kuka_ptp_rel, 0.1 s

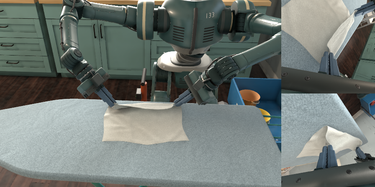R joints -44 113 27 96 152 -50 119, 479 -308 927, 24 66 -71, -83 52 20, 2. L joints 103 22 -110 91 -45 42 -3, 461 -68 927, -8 -67 -74, -74 -45 49, 2. Torso joints 316. Camera 1232 -136 1484, -82 -7 -56, -8 100 -1

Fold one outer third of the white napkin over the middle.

R: PTP_REL {A1 -0.31, A2 1.88, A3 -0.88, A4 -0.20, A5 -0.13, A6 1.67, A7 6.55}
R: GRIP(5.7)
L: PTP_REL {A1 0.60, A2 -1.66, A3 -1.54, A4 -2.18, A5 1.70, A6 1.22, A7 5.10}
L: GRIP(0.0)
